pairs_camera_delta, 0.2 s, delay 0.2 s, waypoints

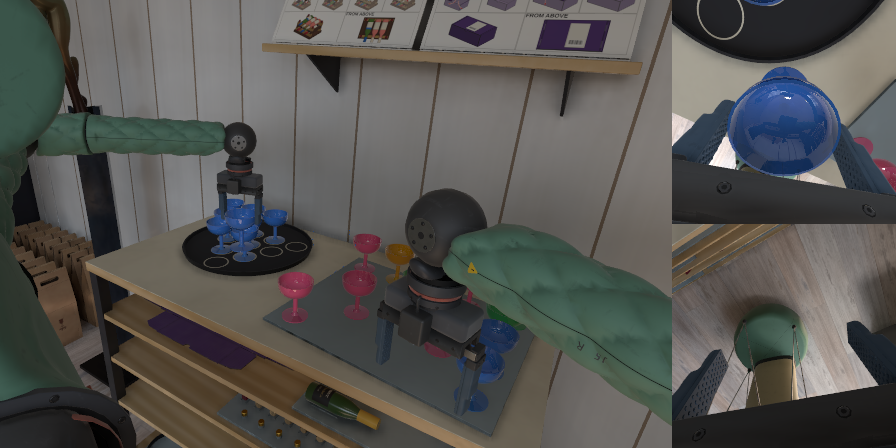R 109 198 541, -6 93 36, 72 29 -63, 110. L -258 -19 1132, -6 93 37, 97 14 -19, 87. Base. Camera 611, 6 -93 -37

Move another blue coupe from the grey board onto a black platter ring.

R: position x=+0 y=+0 z=+0 | L: position x=-79 y=+0 z=+69 rotation rx=+0.2 ry=+0.0 rz=+0.3 grip=-3 | base forward=+0 left=+0 turn_left=+0.0
